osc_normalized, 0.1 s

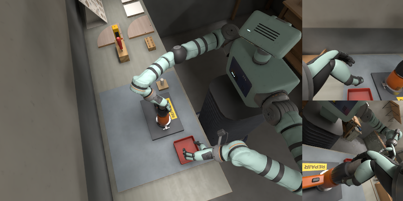R 530 29 1053, -1 1 -100, -75 66 1, 44, tips 14 10 105, 18 67 105, 3 66 106. L 471 265 1090, 24 -66 -71, -94 -34 0, 46, tips 13 -10 104, 18 -69 105, 4 -69 105. Base. Camera 617 421 1894, -4 -47 -88, -96 25 -9

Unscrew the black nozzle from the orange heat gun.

[0.000, 0.000, 0.000, -0.004, -0.002, -0.014, -0.06, 0.000, -0.045, 0.000, 0.001, 0.032, 0.000, 0.000, 0.019, 0.000, 0.000, 0.000, 0.000, 0.000, 0.000, 0.000, -0.14, 0.000, 0.000, 0.000, 0.000, 0.000, 0.000, 0.000, 0.000, 0.000, 0.000, 0.000, 0.000]
